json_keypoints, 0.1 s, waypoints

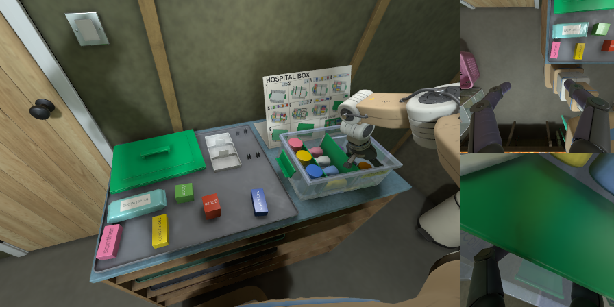R 379 -648 47, -13 -52 -84, 92 25 -29, 53, tips 0 -35 146, 0 34 147. L 368 349 384, 0 0 -100, 0 -100 0, 91, tips 0 54 146, 0 -53 147. Base. Head -18 46. Camera 96 -26 600, 66 -21 -72, -31 -95 0
{"right": {"points": [394.6, -585.6, 147.9, 345.8, -657.0, 57.1, 413.1, -639.1, 36.0], "thumb": [0.0, -35.1, 146.1], "index": [0.0, 34.4, 146.9]}, "left": {"points": [368.3, 348.3, 504.5, 368.0, 293.0, 384.3, 368.1, 404.1, 384.6], "thumb": [0.0, 54.3, 145.9], "index": [0.0, -53.5, 146.8]}, "base": [0.0, 0.0, 0.000], "head": [-0.314, 0.801]}

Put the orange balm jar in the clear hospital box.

{"right": {"points": [394.4, -585.7, 201.1, 345.4, -657.1, 110.3, 413.3, -639.1, 89.1], "thumb": [0.0, -35.3, 146.1], "index": [0.0, 34.2, 146.7]}, "left": {"points": [368.2, 348.5, 504.5, 368.0, 292.8, 384.4, 368.1, 404.5, 384.6], "thumb": [0.0, 55.0, 146.4], "index": [0.0, -53.8, 146.7]}, "base": [0.0, -0.5, -0.001], "head": [-0.307, 0.813]}
